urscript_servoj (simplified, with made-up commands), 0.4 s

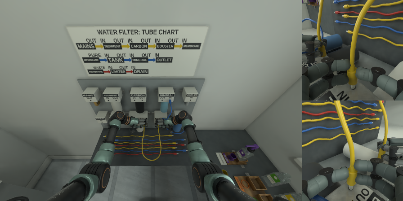R joints 26 -2 67 45 -81 -95, 600 -48 197, 18 73 -66, -13 68 72, 6, tips 0 -13 130, 12 10 130, -12 10 132. L joints 26 -2 67 45 -80 -92, 602 48 195, 19 -73 -66, 8 68 -73, 6, tips 0 12 129, 12 -11 130, -12 -12 131. Torso joints 891. Base. Head 0 41. Camera 139 0 861, 75 0 -66, 0 -100 0
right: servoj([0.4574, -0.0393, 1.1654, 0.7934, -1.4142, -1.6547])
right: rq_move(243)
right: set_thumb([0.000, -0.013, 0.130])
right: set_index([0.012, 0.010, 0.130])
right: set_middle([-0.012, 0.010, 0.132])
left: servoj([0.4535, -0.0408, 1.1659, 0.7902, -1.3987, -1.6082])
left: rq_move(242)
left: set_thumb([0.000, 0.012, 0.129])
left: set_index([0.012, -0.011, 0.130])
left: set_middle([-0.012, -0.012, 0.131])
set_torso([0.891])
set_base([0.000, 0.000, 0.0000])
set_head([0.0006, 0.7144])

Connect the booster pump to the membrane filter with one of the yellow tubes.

right: servoj([0.5103, -0.0384, 1.0795, 0.7978, -1.3909, -1.6758])
right: rq_move(255)
right: set_thumb([0.000, 0.007, 0.116])
right: set_index([0.012, -0.005, 0.121])
right: set_middle([-0.012, -0.008, 0.121])
left: servoj([0.5034, -0.0383, 1.0847, 0.7968, -1.3768, -1.6279])
left: rq_move(254)
left: set_thumb([0.000, -0.005, 0.117])
left: set_index([0.012, 0.003, 0.122])
left: set_middle([-0.012, 0.004, 0.122])
set_base([0.000, 0.000, -0.0001])
set_head([0.0012, 0.7164])
